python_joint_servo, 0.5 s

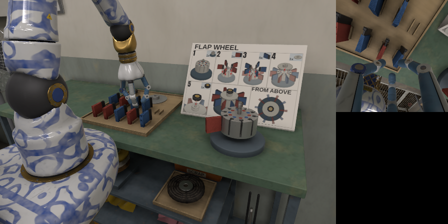R joints -6 12 -2 129 -5 36 100, 409 11 102, 5 -5 -100, -3 -100 5, 33, tips 0 -25 147, 21 12 146, -21 12 146. Torso joints 501. Base. Camera -208 -443 411, 80 42 -43, 45 -89 -5
arm.servo_j([-0.100, 0.211, -0.029, 2.256, -0.087, 0.626, 1.741])
arm.gripper.move(0.033)
arm.move_thumb(0.000, -0.025, 0.147)
arm.move_index(0.021, 0.012, 0.146)
arm.move_middle(-0.021, 0.012, 0.146)
torso.move(0.501)
base.move(0.000, 0.000, 0.000)

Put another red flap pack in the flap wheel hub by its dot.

arm.servo_j([-0.105, 0.287, 0.023, 2.228, -0.027, 0.607, 1.661])
arm.move_middle(-0.021, 0.013, 0.146)
